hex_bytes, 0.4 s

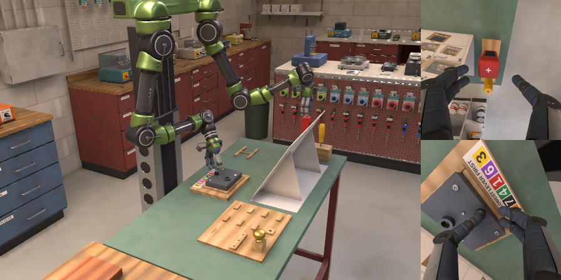R -4 822 1664, 2 100 -2, -50 3 87, 29, tips 0 -24 145, 12 22 146, -12 22 147. L 497 646 1952, 3 100 -1, 50 -1 86, 76, tips 0 47 145, 12 -46 146, -12 -46 146. Base. Camera 1760, -1 38 93, 100 3 0

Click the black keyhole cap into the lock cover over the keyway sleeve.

7FE7FB7DB800800800C9B80080C805800800800800800800800800800800800800654800800800800800800800800800800800800
